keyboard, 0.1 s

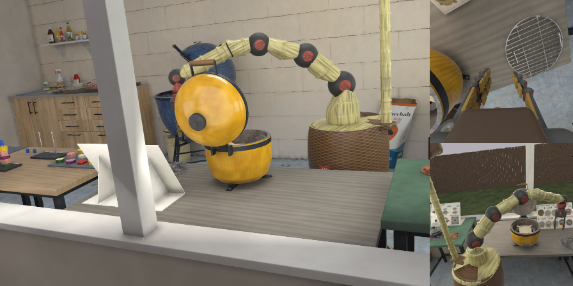R -205 468 2076, -1 100 0, -69 -1 73, 54. Base. Camera 671, -3 25 97, 99 11 0

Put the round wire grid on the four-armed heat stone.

> a13 f15 w10 q5 x14
